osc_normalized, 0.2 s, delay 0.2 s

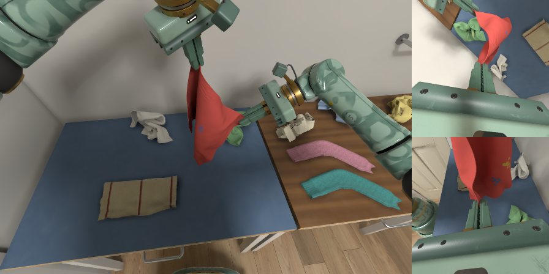R 494 -103 1002, -13 83 -55, 98 20 7, 2. L 495 20 1176, 31 -14 -94, -53 79 -30, 2. Base. Head 0 52. Camera 136 0 1383, 62 0 -79, 0 -100 0

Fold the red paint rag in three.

[0.012, -0.084, 0.054, -0.132, -0.059, -0.026, 0.93, -0.007, 0.014, -0.050, -0.047, 0.037, 0.167, 0.93, 0.000, 0.000, 0.000, 0.000, 0.000]
